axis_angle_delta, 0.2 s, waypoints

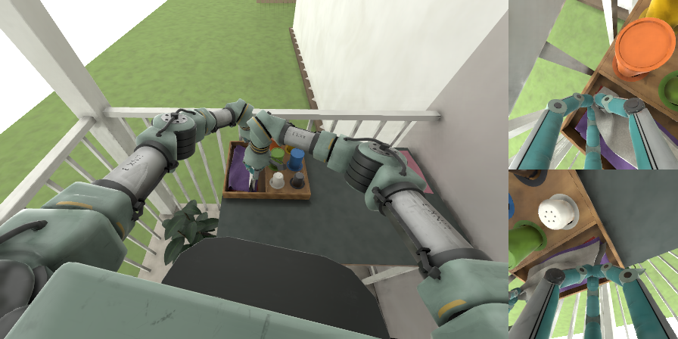R 528 101 131, 8 12 -99, -65 76 4, 0, tips 0 -8 144, 5 2 143, -8 4 144. L 747 142 101, 46 -13 -88, -33 -94 -4, 3, tips 0 12 145, 7 -4 145, -7 -4 145. Base. Head 12 52. Camera 98 16 707, 61 12 -79, 20 -98 0

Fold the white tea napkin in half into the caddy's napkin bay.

right position: -0.1 0.6 -1.3; rotation: 0.00 -0.98 0.19 0.1; thumb: 0.0 0.8 -0.4; index: -1.0 -0.5 -0.6; middle: 1.2 -0.6 -0.7
left position: 0.0 0.4 -0.9; rotation: -0.97 -0.19 0.18 1.0; gripper: 0.0; thumb: 0.0 -0.2 -0.1; index: -0.4 0.2 -0.2; middle: 0.4 0.3 -0.2
base: 0.0 0.0 0.0
head: 0.1 0.0
